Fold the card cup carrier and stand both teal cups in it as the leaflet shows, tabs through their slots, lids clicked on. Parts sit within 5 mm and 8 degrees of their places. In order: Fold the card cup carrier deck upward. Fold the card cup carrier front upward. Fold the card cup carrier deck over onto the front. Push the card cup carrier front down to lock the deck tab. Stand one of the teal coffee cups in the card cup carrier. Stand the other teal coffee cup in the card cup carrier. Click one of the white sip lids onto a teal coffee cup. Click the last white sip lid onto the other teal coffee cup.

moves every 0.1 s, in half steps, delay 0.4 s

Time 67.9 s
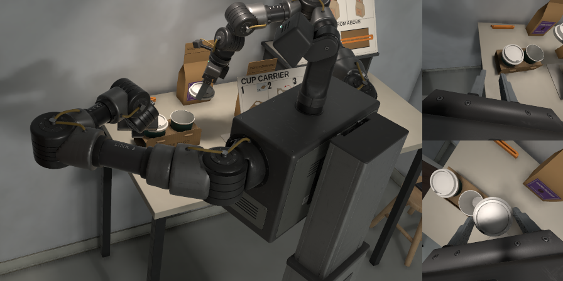C537 R525764643470595507520500598086e601683660 L477759589489571570599500515030e439706499

R502506489
hold
hold
hold
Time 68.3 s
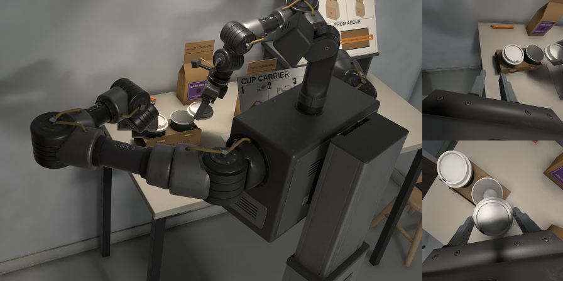C537 R526770632470595506521500598086e596686659 L477759589489571570599500515030e439706499

hold
R480504504500498500500
R457508509
R439516510500498500500
R435522511e452514483
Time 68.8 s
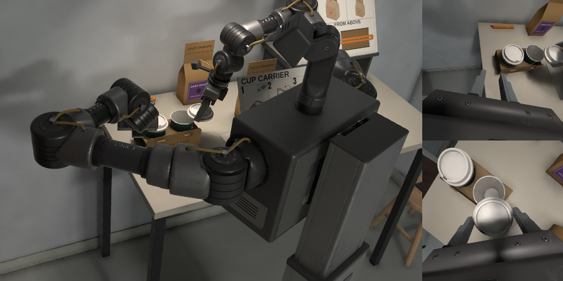C537 R526770632470595506521500598086e595686659 L477759589489571570599500515030e439706499

R453522507e465510487
R476518505
R494514501
R500512500
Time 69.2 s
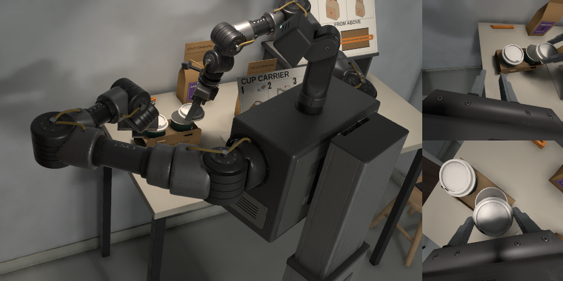C537 R514774634471595506519500598086e587689656 L477759589489571570599500515030e439706499

R500510500
R498512500
R498518500
R500522500
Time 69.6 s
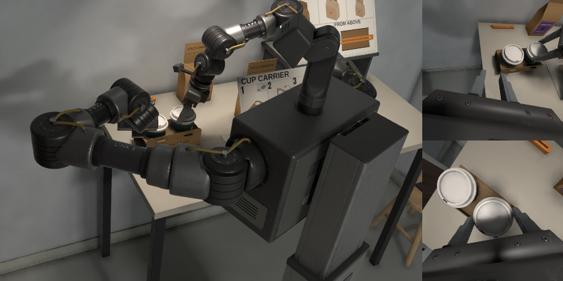C537 R512777635470595506519500598086e585690656 L477759590489571570599500515030e439706499

R500528500
R500534500
R500534500
R500530500
